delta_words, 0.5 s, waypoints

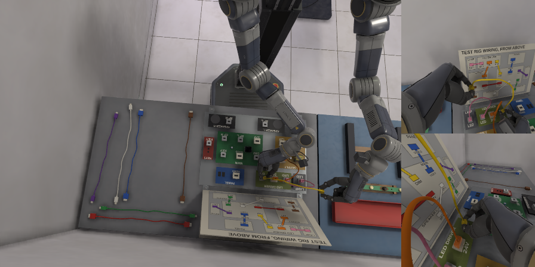R 269 1152 105, -9 79 -60, -100 -6 7, 2, tips 15 33 124, 20 56 126, 7 45 63, -10 43 56, -22 42 51. L 423 953 35, -59 81 -2, -3 0 100, 3, tips 16 -34 124, 16 -58 126, 7 -46 62, -10 -43 56, -22 -42 51. Base. Camera 1206, 1 97 24, 100 -1 0

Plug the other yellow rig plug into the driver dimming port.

R left 2 up 2 away 1 tipaway 0 close 2t502510498i498489496r500500500l500500500 L left 1 tipaway 0 close 3t501491497i501510496m500501501r500500500l500500500 B500500500
